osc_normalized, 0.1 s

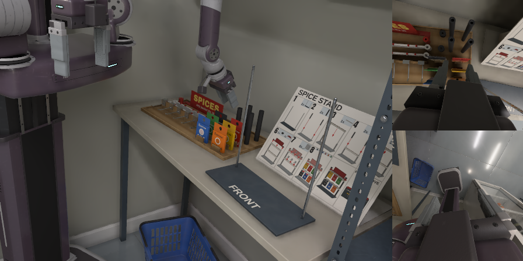R 298 -186 417, 1 1 -100, 0 -100 -1, 94. L 364 467 183, 27 48 -83, 89 -46 3, 44. Base. Camera 795 -683 601, -40 82 -41, 88 47 10

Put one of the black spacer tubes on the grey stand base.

[0.000, 0.000, 0.000, 0.000, 0.000, 0.000, -1.00, -0.024, 0.080, -0.036, 0.049, -0.006, 0.101, 0.05, 0.000, 0.000, 0.000]
